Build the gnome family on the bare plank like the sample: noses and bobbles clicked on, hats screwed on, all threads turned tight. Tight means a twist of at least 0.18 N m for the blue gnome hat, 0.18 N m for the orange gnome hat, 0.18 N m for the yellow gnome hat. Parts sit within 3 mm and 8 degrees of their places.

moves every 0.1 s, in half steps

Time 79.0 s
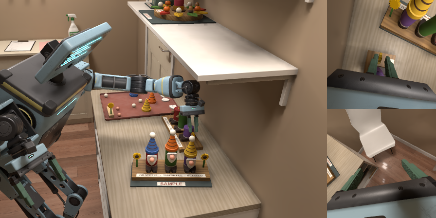C528 R424664421550582472451500413110e335662414 L546700573511591460403500474020e475670632

L445450537506522500500
L416476555508534499500
L393498567508542501506
L382508574508546501500
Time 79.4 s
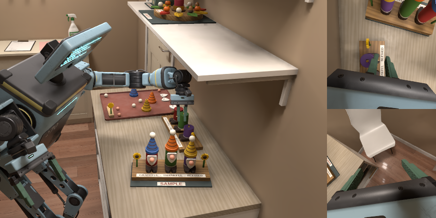C528 R424664421550582472451500413110e335662414 L528694584503593463400502497020e470671648

L378508576508548501500
L378508576506548502500
L378510576504550504500
L380510576504550504500
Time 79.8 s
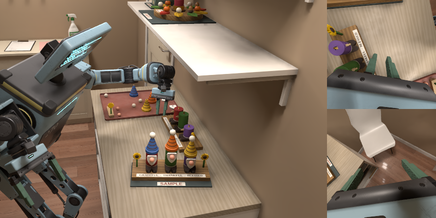C528 R424664421550582472451500413110e335662414 L502696601492595469405502532026e457672669

L380508576502548506500
L378508578500548506500
L378508578498550506500
L380506576498550506500
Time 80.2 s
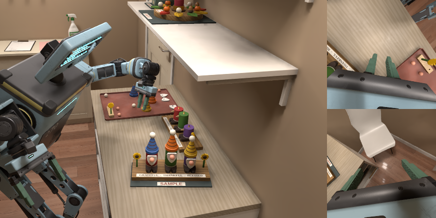C528 R424664421550582472451500413110e335662414 L476697618479595476423500564026e438668686

L378506576497548508500
L378506576495548508500
L380506576493548509500e374416534
L389508571493544509500e383428517
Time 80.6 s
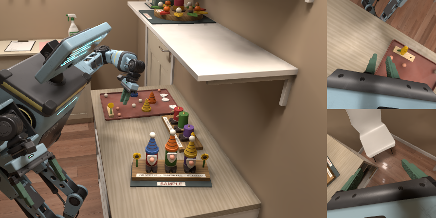C528 R424664421550582472451500413110e335662414 L450699634467593484451498587026e412651696

L399510564493540509500
L427510546495528506500
L456506528496518504500
L481504512
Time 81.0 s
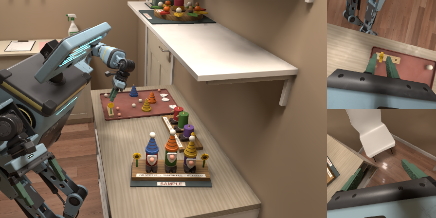C528 R424664421550582472451500413110e335662415 L433701645460591488472500596026e394641697

L494502504
hold
hold
L500504498
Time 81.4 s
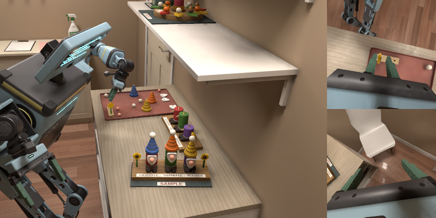C528 R424664421550582472451500413110e335662414 L432701645460591488473500596026e393641697

L500508498
L500520498
L500532500
L500540500
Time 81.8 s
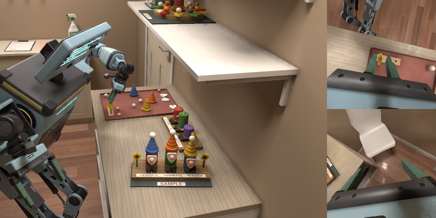C528 R424664421550582472451500413110e335662414 L433705645460591488473500596026e394641697

L500540500
L500530500
L500518500502498500500
hold
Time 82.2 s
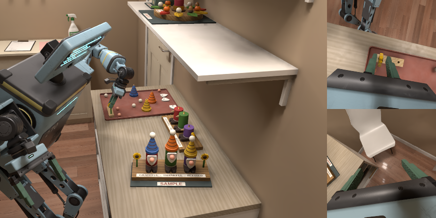C528 R424664421550582472451500413110e335662414 L433712645459591489472500596026e397642697

L500502500500500500500
hold
L500500500500500500474
hold
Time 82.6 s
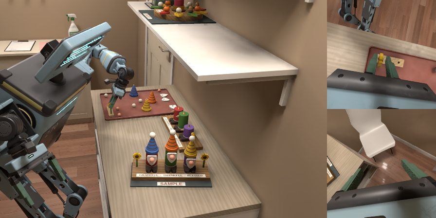C528 R424664421550582472451500413110e335662414 L432712645459591489472500596016e397642697

hold
hold
hold
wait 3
L500488500
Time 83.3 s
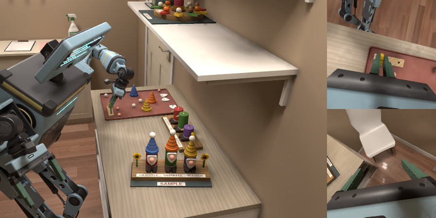C528 R424664421550582472451500413110e335662414 L432712645459591489472500596010e397642697

L500472500
L502448500
L508428499500498500500
L526428500502488498500
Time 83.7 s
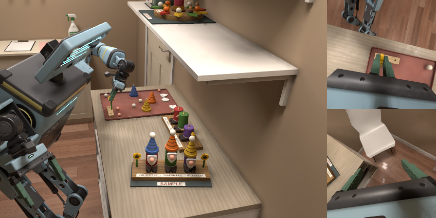C528 R424664421550582472451500413110e335662414 L434699645460591488471499596010e394640697

L552444500506476496500
L586470499507460493500
L614492499507444491500e568538501
L628508500507438491500e576550498
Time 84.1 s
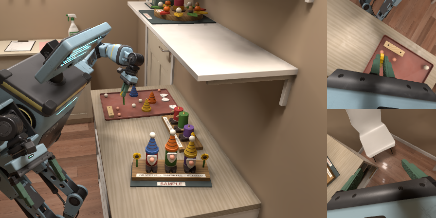C528 R424664421550582472451500413110e335662414 L454694645470594481440497580010e404645697

L636512499505434492500
L638512499503432492500
L640512499502432494500
L638512497500432494500
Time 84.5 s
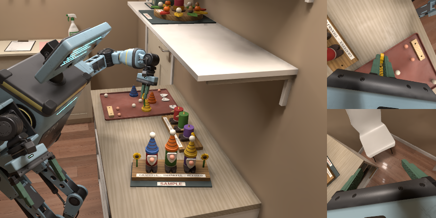C528 R424664421550582472451500413110e335662414 L484696644486595471409500541010e421657694

L640512499496432496500
L638510499494434496500
L634510499492434499500e575534456
L620512498490442499500
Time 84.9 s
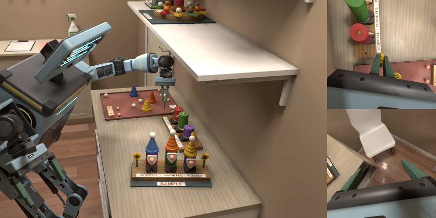C528 R424664421550582472451500413110e335662414 L513698644503592462400500493010e438668685

L600514500492452499500
L566518501494468498500
L534520499498484498500
L514522501500492500500
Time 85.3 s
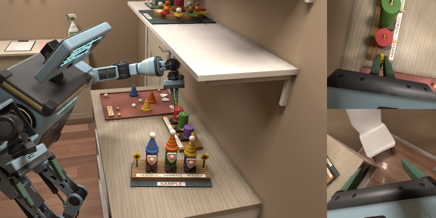C528 R424664421550582472451500413110e335662414 L526702644511591459404500473010e446671679

L504520502500498500500
L500514500
L498508500
L500504500
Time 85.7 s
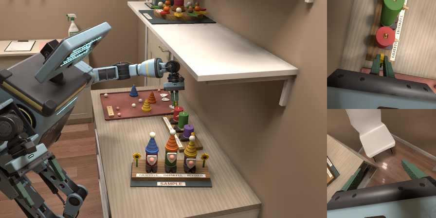C528 R424664421550582472451500413110e335662415 L526704644511591460404500472010e446672679

hold
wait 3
L502502502
L502506502
L500510500
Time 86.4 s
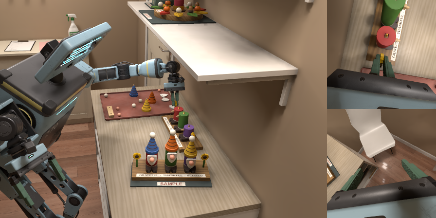C528 R424664421550582472451500413110e335662415 L526705644511591459404500473010e446672679

L500514500
L500516500
L498514500
L498508500
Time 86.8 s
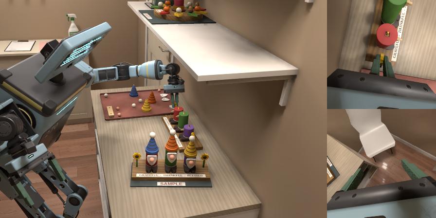C528 R424664421550582472451500413110e335662415 L526708644511591459404500473010e445673679

hold
L500500502502500500500
hold
hold
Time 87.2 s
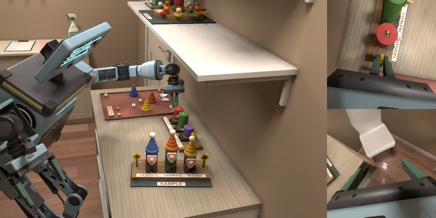C528 R424664421550582472451500413110e335662415 L526708644511591460404500473010e445673679

L500506502
L500510502
L500514502
L500512500
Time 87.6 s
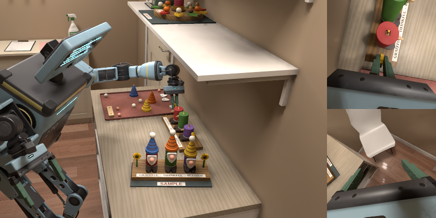C528 R424664421550582472451500413110e335662415 L526710644512591460404500472010e445674680

L500508500
hold
hold
hold
L500500500500500500510
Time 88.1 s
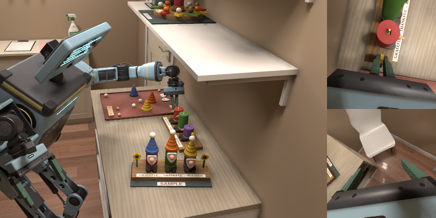C528 R424664421550582472451500413110e335662414 L526711644512591460404500473010e445674680

hold
hold
hold
hold
hold
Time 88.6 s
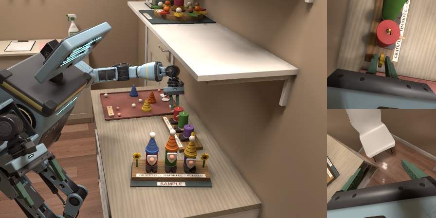C528 R424664421550582472451500413110e335662414 L526711644512591460404500472020e445674679

L500488500
L500472500
L498448502
L494432504502496502500
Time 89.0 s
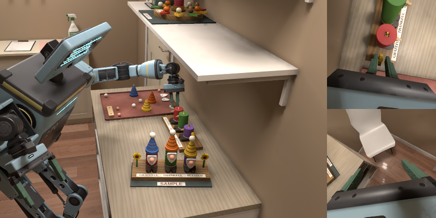C528 R424664421550582472451500413110e335662414 L526705644512591460404500473020e446672679

L477444514505486508500
L454472526509474513540
L427508542516460521540
L406538554522448524540
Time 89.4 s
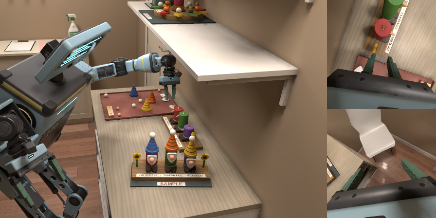C528 R424664421550582472451500413110e335662414 L516698650510595469411494454040e439668685

L397554561524442524533
L393558561526440522500
L400556556524442518500
L412548551521448514500
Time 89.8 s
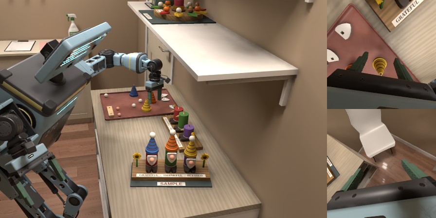C528 R424664421550582472451500413110e335662415 L494711663503599491441494419073e420657695

L437534537517462509500
L462522521510476505500
L483510509
L496504502502498502500
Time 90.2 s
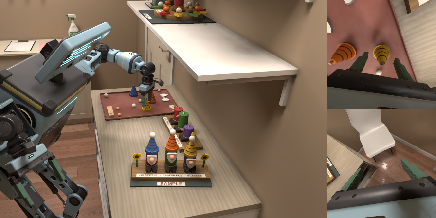C528 R424664421550582472451500413110e335662415 L484716669500600499459500409073e413651696

hold
L500500500500500500500
hold
hold
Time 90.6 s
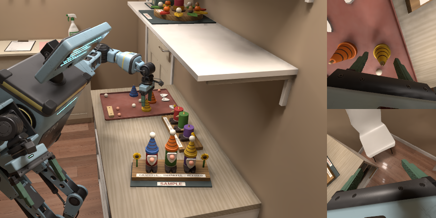C528 R424664421550582472451500413110e335662414 L484716669500600500459500409073e413651696

L502502498
L504506498
L502518498
L500528500
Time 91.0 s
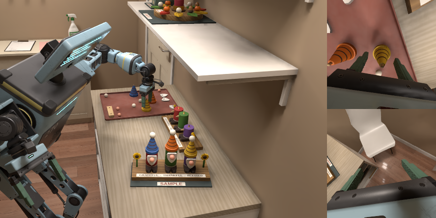C528 R424664421550582472451500413110e335662414 L484718668500600500459500409073e414651696

L500536500
L500538500
L500528498
L500516500
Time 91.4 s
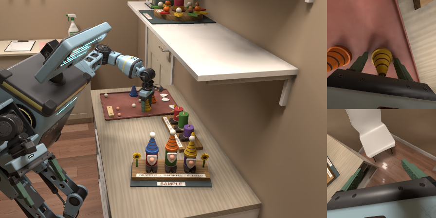C528 R424664421550582472451500413110e335662414 L484725668500600500459500409073e415653696

hold
L500502500
L500500500500500500481
hold
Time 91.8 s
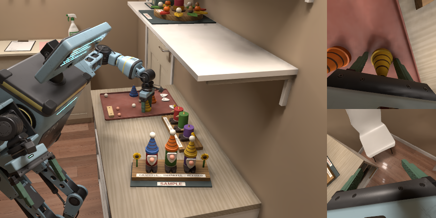C528 R424664421550582472451500413110e335662414 L484726668500600500459500409068e415653696

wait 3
L500500500500500500496
hold
hold
L502488496500498500500
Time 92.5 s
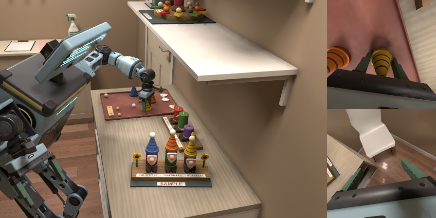C528 R424664421550582472451500413110e335662414 L484726668500600500459500409057e415653696

L507476489500492500500
L524458470500476500500
L538446451500460500500
L553440430502442500500
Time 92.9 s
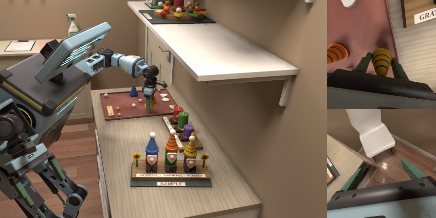C528 R424664421550582472451500413110e335662415 L490716660500600500481500402057e420657695

L565438414502428500500e593566460
L571438408502424500500e608560443
L571436406502422500500e613542429
L571440404500420500500e606516423
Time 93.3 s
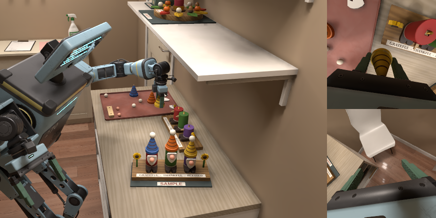C528 R424664421550582472451500413110e335662414 L505702640500600500539500408057e441670683

L571444404500420500500e596482422
L571450404502420500500e586456421
L574454402502418500500e577442415
L574462402502416498500e569436410
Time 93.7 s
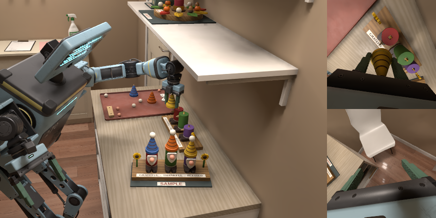C528 R424664421550582472451500413110e335662415 L521692618499600500585501447057e461662664

L576470400500414496500e564450399
L576492402500414498500e557474387
L572514404500420498500
L560534421500432498500
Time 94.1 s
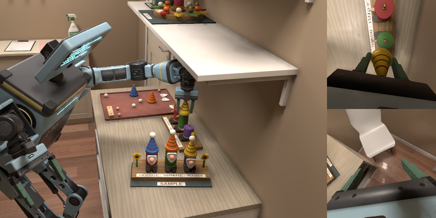C528 R424664421550582472451500413110e335662414 L537691597499600500600501506057e474654640

L545542438500448498500
L527538464500468498500
L513530485500486498500
L506520496498494498500
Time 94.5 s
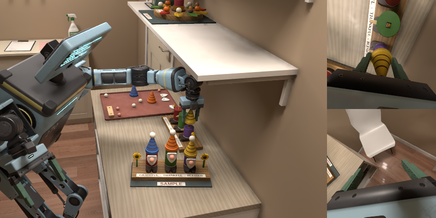C528 R424664421550582472451500413110e335662414 L542698590500600500596500527057e476656627

L502512498
hold
hold
hold
L498500500
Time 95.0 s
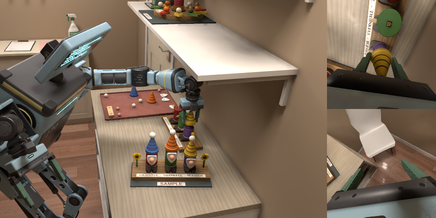C528 R424664421550582472451500413110e335662414 L542699589500600500596500528057e477657628

L498500498498500500500
L498504496
L498508498
L500512500
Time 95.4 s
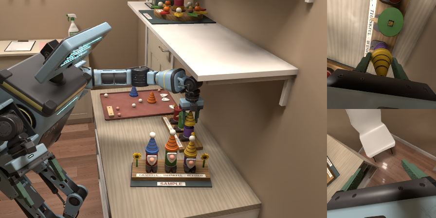C528 R424664421550582472451500413110e335662414 L542700589500600499596500528057e476658628

L500516500
L500518500
L500516500
L500514500
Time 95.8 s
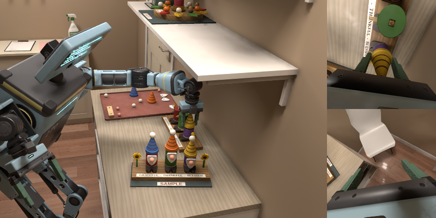C528 R424664421550582472451500413110e335662414 L542704589500600499596500528057e476660629

L500508500
L500506500
hold
hold
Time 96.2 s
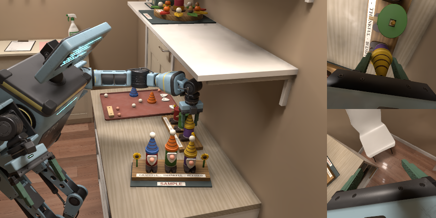C528 R424664421550582472451500413110e335662414 L542704589500600499596500528057e476660629

hold
hold
L500504500500528500500
L500502500500558500500
L500502500500584500500
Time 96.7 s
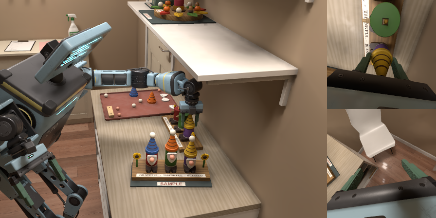C528 R424664421550582472451500413110e335662414 L542704589500600499600500507057e476660629

L500502500500602500500
L500502500500612500500
L500502500500614500500
L500502500500612498500
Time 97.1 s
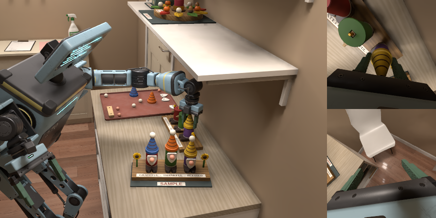C528 R424664421550582472451500413110e335662414 L542704589500600499573499432057e476659628

L500502502500610498500
L500502502500612498500
L500502502498612500500
L500502502498612500500
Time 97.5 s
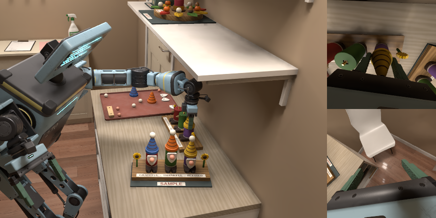C528 R424664421550582472451500413110e335662414 L542704589500600499498499400057e476659629

L500502502500612498500
L500502502500612498500
L500502502500612500500
L500502502500612500500
